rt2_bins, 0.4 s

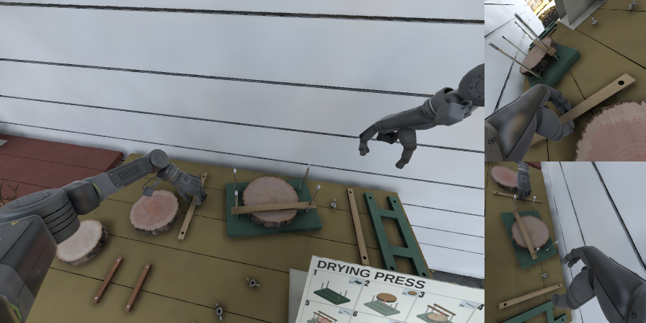R 399 -371 337, -17 -12 -98, 80 56 -21, 66, tips 15 6 124, 24 87 125, 6 87 125, -10 40 66, -21 39 60. L 485 174 21, 1 0 -100, 19 98 1, 22, tips 15 -29 124, 24 -65 125, 6 -67 125, -10 -40 66, -21 -39 59. Base. Camera 72 -4 685, 68 -2 -73, -4 -100 0

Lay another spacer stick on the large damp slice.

0 128 128 128 128 128 128 79 128 128 128 128 128 128 128 128 128 128 128 128 128 128 128 128 128 125 128 128 128 252 132 97 115 126 144 122 128 144 121 128 128 126 129 128 126 128 128 128
